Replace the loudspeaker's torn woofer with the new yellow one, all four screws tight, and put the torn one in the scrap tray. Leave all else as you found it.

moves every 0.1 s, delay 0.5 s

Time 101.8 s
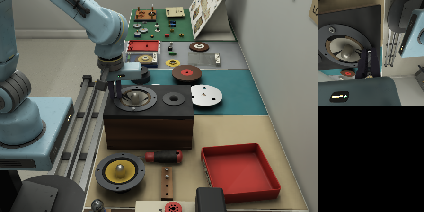C537 R469628434500600500402500483007e400538452

hold
hold
R500501501500507500500
R499501501500516500500
R498501502501530499500
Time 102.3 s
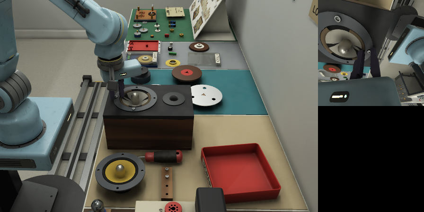C537 R469628433500600500407500463015e400538452

R499501502501543499500
R500500502500550500500
R501500503500550500500
R501500503500549500500
R501500502500549500500
R502500502500549500500
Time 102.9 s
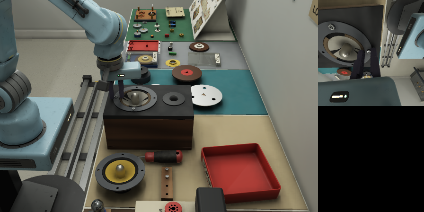C537 R468628434500600500400500494015e400538452

R502500502500549500500
R502500501500549500500
R503500500500550500500
R503500500501549500500
R503500499501549500500
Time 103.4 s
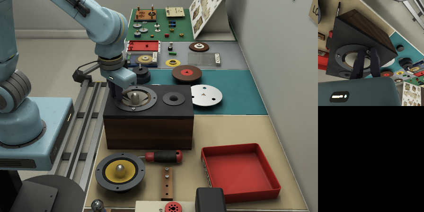C537 R469628435500600500436500576015e400538453

R502500499500550500500
R502500499500551500500
R502500499500551500500
R502500498500552500500
R502500497500551500500
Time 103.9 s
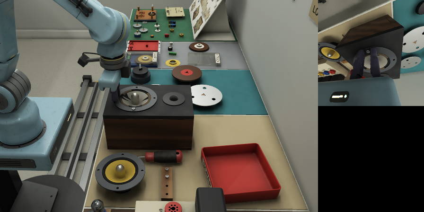C537 R470628435500600500522500598015e401538454

R501500497500551499500
R500500497500552499500
R499500497500552500500
R499500497501551500500
R499500498501551500500
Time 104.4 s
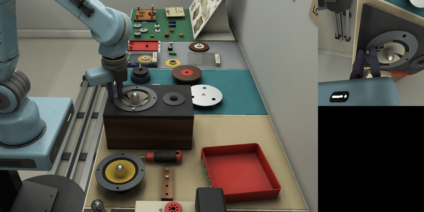C537 R471628435500600500592500539015e403538454

R498500498500552500500
R498500498500551500500
R498500499500551499500
R497500499500550499500
R497500501500547500500
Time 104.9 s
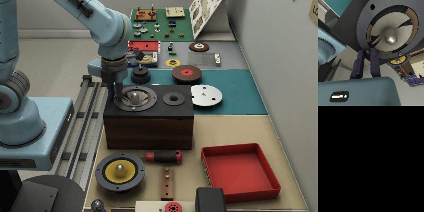C537 R471628433500600500584500446015e403538455

R498500502500540500500
R499500502500522500500
R500500501500507500491
R500500501
hold
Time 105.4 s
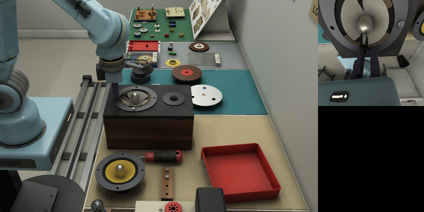C537 R470628432500600500506500400015e403538456

hold
hold
R500500500501499499497
hold
R500500500500500500500
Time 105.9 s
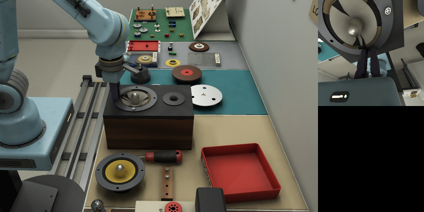C537 R470628433500600500477499403008e402538456

hold
hold
R501500500500479500500
R501500500500459500500
R502500500500451500500
R502500501499450500500
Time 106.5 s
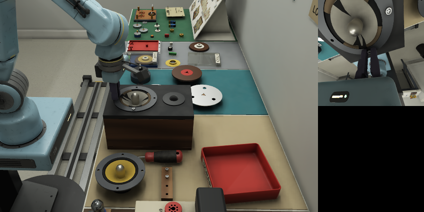C537 R470628433500600500478500403007e402538456

R502500501499450500500
R501500501500450501500
R501500501500451501500
R501500501500450500500
R501500501499449500500
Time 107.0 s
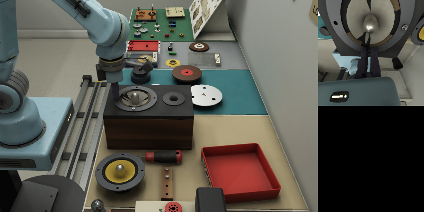C537 R470628433500600500535500406007e402538456

R501500501499448500500
R501500502500449500500
R500500501500448500500
R500500501499447500500
R500500501499448500500
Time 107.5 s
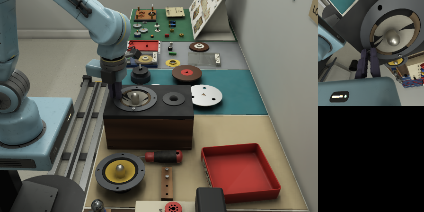C537 R471628434500600501596500472007e403538455

R500500501500449500500
R500500501500450500500
R500500501499451500500
R500500500499450499500
R500500500500450499500
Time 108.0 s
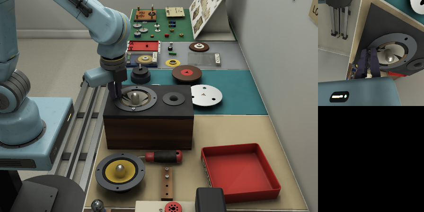C537 R470628435500600500577500564007e402538454

R500500500500450500500
R500500500500450500500
R500500500500450500500
R500500499500450499500
R500500499500450499500
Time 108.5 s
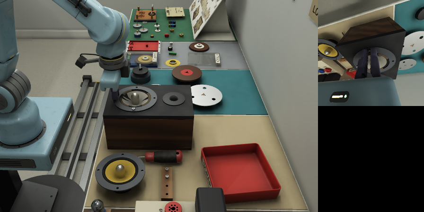C537 R470628435500600500495500600007e401538453

R500500499500450500500
R500500499500450500500
R501500499500450500500
R501500499500450500500
R501500500500461499500
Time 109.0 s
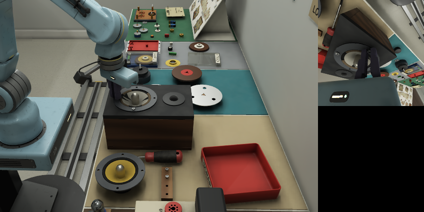C537 R469628434500600500417500555007e400538453

R501500500500480499500
R500500501500495500507
hold
hold
hold
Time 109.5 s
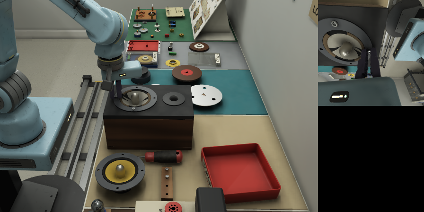C537 R469628433500600500405500468007e400538452

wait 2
R500501500500507500500
R499501500500516500500
R498501501501531500500
R499501502501543499500
R500500503500549499500
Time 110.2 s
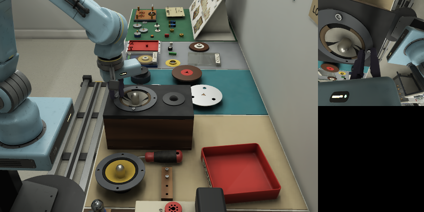C537 R469628433500600500409500459014e400538452

R500499503500549500500
R501500503500550500500
R502500502500550500500
R502500502500550500500
R502500501500550500500
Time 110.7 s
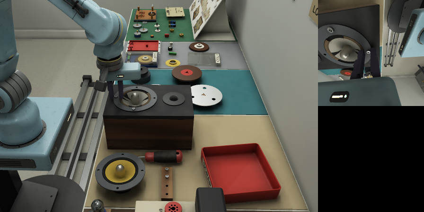C537 R468628434500600500400500500014e400538452

R502500501500550500500
R503500501501549500500
R503500500501550500500
R503500500500551500500
R502500500500550500500
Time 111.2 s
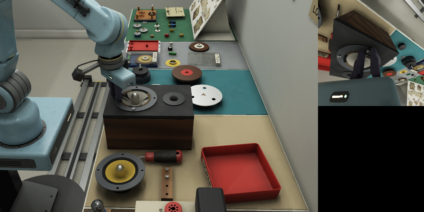C537 R469628435500600500440500580014e400538453

R502500498500551500500
R502501498500551500500
R502501498500551500500
R502500498501552500500
R501499497501552499500
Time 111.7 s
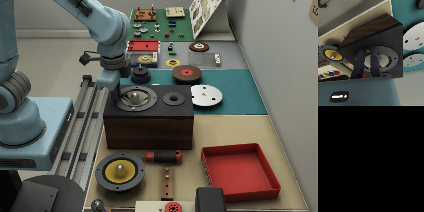C537 R470628435500600500529500596014e401538453

R500500497500552500500
R499500497500552500500
R500500497500552500500
R499499498500552500500
R498500498500552500500
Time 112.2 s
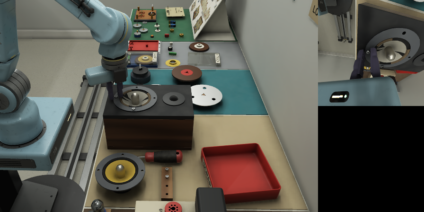C537 R471628434500600500595500531014e403538454

R497500498500552499500
R497500498500550499500
R498500499501549499500
R498500501501547500500
R498500502500540500500
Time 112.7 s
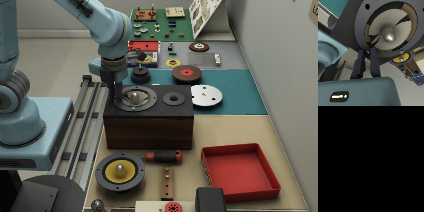C537 R471628433500600500580500439014e403538455

R499500502500523500500
R499500501500508500492
hold
hold
hold
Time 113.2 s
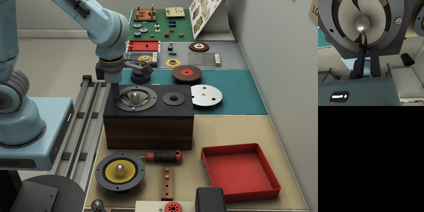C537 R470628433500600500498500400014e402538455

hold
hold
hold
hold
R500500500500500500497
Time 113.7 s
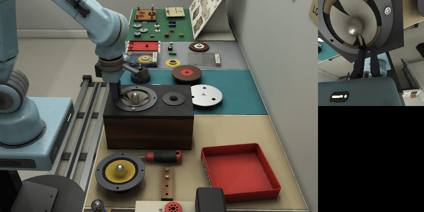C537 R470628433500600500477500403014e402538456

hold
hold
R501500500500479500500
R502500500500458500500
R502500500500450500500
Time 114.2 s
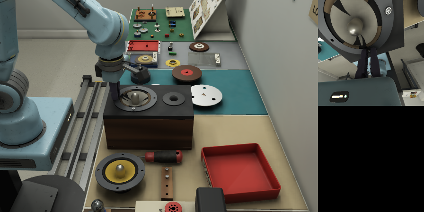C537 R470628433500600500478500403007e402538456

R502500501500450500500
R502500501500450500500
R502500501499451500500
R502500501499450500500
R501500501500449500500
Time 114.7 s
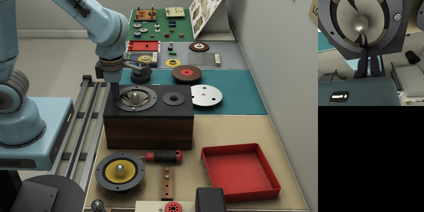C537 R470628433500600500507500400007e402538455

R501500501500449500500
R501500502499448500500
R501500502499448500500
R500500502500449500500
R500500501500449500500
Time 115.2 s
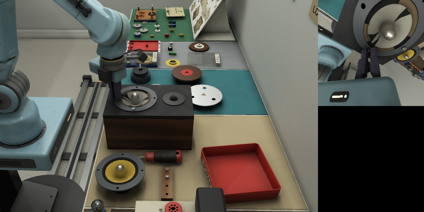C537 R471628433500600500584500446007e402538455

R500500501499447500500
R500500501499448500500
R500500501499450500500
R499500501499450500500
R499500501500450500500
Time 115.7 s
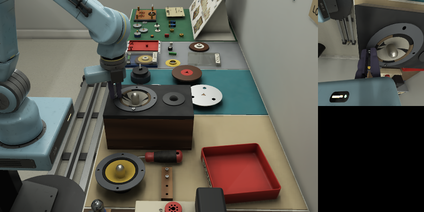C537 R471628434500600501593500538007e402538454

R499500500500450500500
R499500500500450500500
R499500500500451500500
R500500500500450500500
R500500500500450500500
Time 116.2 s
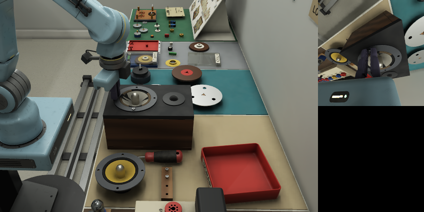C537 R470628435500600500522500597007e401538453

R500500499500450500500
R500500499500450499500
R500500499500450499500
R500500499500450500500
R501500499500451500500
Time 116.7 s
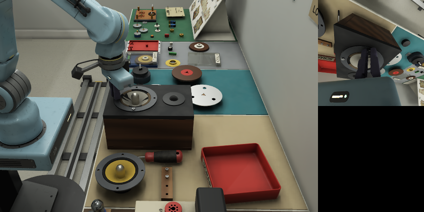C537 R469628434499600500436499577007e400538453

R501500499500462500500
R501500500500481500500
R500500500500495500508
hold
hold
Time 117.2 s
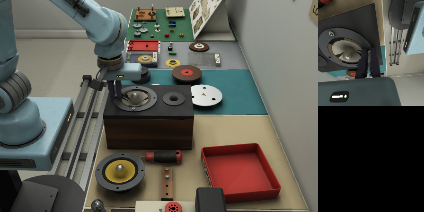C537 R469628434500600500400500494007e400538452

hold
hold
hold
R500501501500506500500
R499501501500515500500
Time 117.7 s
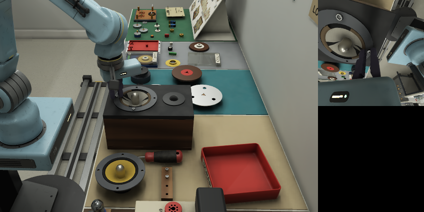C537 R469628433500600500409500459015e400538452

R498500501500530499500
R499500502500543499500
R500500503501549500500
R501501503501549500500
R501500502500550500500
R501500502500550500500
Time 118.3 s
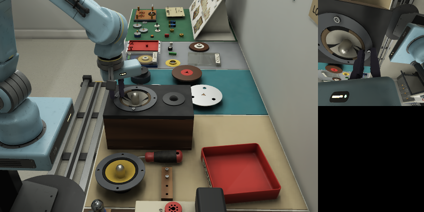C537 R469628433500600500405500469015e400538452

R502500502500551500500
R502500502500550500500
R503500501500549500500
R503500500500550500500
R503500500500549500500
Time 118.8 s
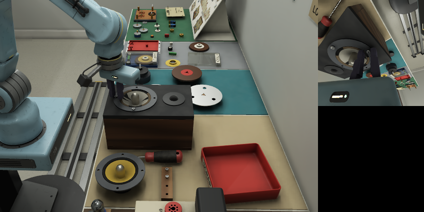C537 R469628435500600500415500552015e400538453

R502500500500550500500
R502500499501551500500
R502500499501552500500
R502501498500551500500
R502500498500552500500
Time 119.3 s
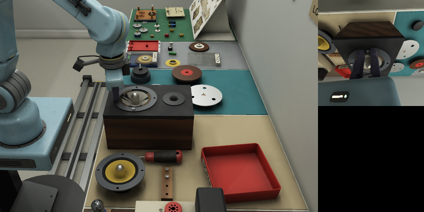C537 R470628435500600500492500600015e401538453

R502500498500551500500
R501500497500552500500
R500500497500552500500
R499500497500552499500
R499500498500552499500
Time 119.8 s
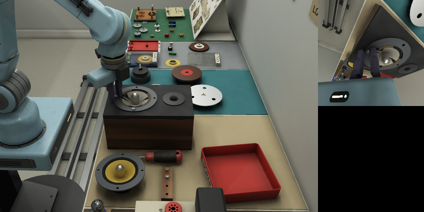C537 R471628435500600500576500564015e402538454

R499500497501552500500
R499500497501552500500
R498500498500552500500
R497500499500550499500
R497500500500549499500
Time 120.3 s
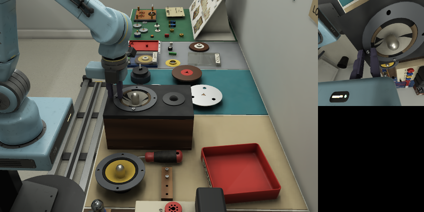C537 R471628433500600500597500474015e403538454

R498500501500547500500
R498500502500541500500
R499500502500524500500
R499500501500508500491
R500500501
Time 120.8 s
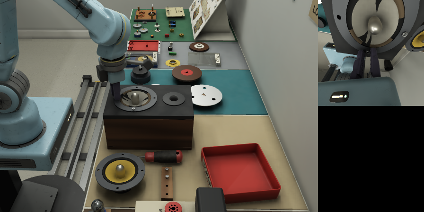C537 R470628432500600500534500406015e403538455

hold
hold
hold
R500500500501500500497
hold
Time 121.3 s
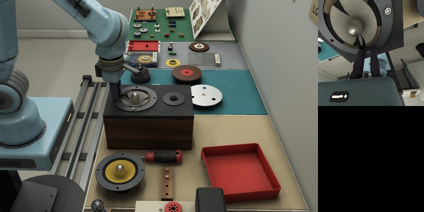C537 R470628433500600500477499403014e402538456

hold
R501500500500479500500
R501500500500459500500
R502500500500451500500
R502500501500450500500
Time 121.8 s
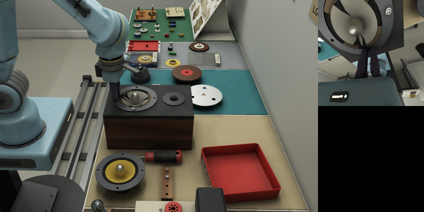C537 R470628433500600500478500402007e402538456

R501500501499450500500
R501500501499451500500
R501500501500451500500
R501500501500449501500
R501500501500448500500
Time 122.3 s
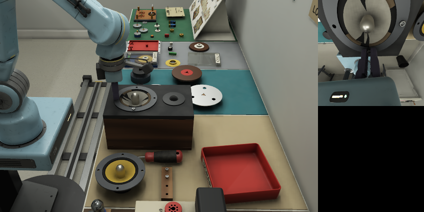C537 R470628433500600500526500403007e402538455

R501500501500448500500
R501500501499447500500
R500500501499448500500
R500500501499448500500
R500500501499449500500
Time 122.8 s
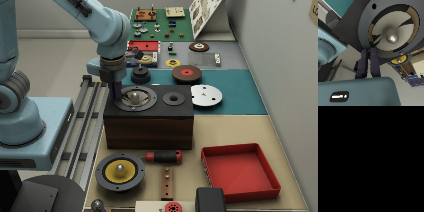C537 R471628434500600500593500463007e402538454

R500500501500449500500
R500500501500450500500
R500500501499450500500
R500500500499450500500
R500500500500451500500
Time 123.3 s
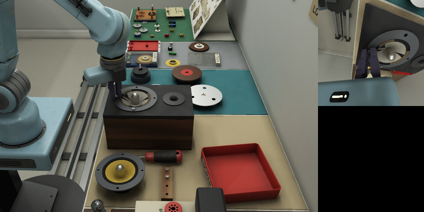C537 R470628434500600500583500556007e402538454

R500500500500450499500
R500500500500449499500
R500500500500450500500
R500500500500450500500
R500500500500450499500
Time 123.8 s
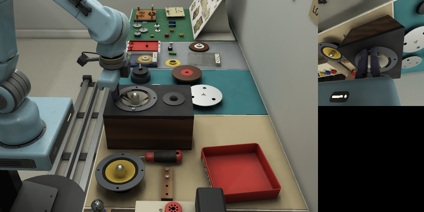C537 R470628435499600500504500600007e401538453

R500500499500449499500
R500500499500451500500
R501500499500451500500
R501500499500450500500
R501500500500460500500
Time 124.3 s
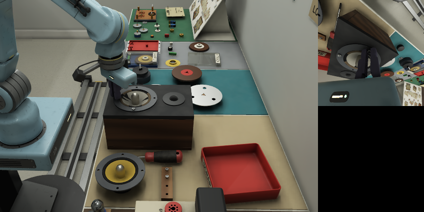C537 R469628434499600500423500564007e400538452

R500500500500481500500
R500500501500495500508
hold
hold
hold
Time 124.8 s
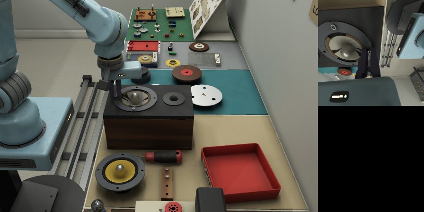C537 R469628433500600500403500476007e400538452

hold
hold
R499501500500507500500
R498501501500516499500
R498500502501531499500
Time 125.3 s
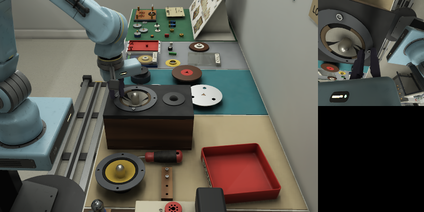C537 R469628433500600500409500459015e400538452

R500500502501543500500
R501500502500549500500
R501500502500550500500
R500500503500550500500
R501500502500549500500
R502500502500549500500
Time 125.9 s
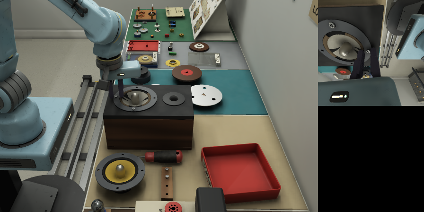C537 R468628434500600500400500491015e399538452

R503500501500550500500
R503500501500549500500
R502500501500550500500
R502500500500550500500
R503500500500550500500
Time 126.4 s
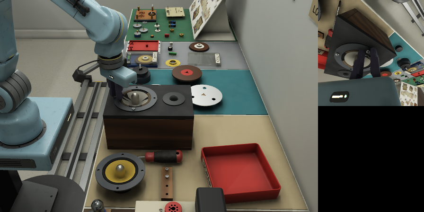C537 R469628435500600500433500574015e400538453

R503500499501551500500
R503501499501552500500
R502501498500552500500
R502500498500551500500
R501499498500551500500
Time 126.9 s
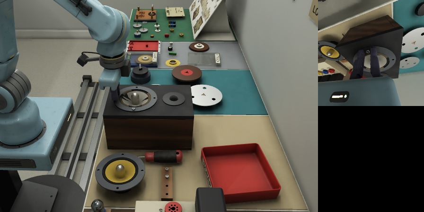C537 R470628435500600500519500598015e401538453

R501500497500552500500
R500500497500553499500
R500500497500552499500
R499500498501551500500
R499500497501552500500
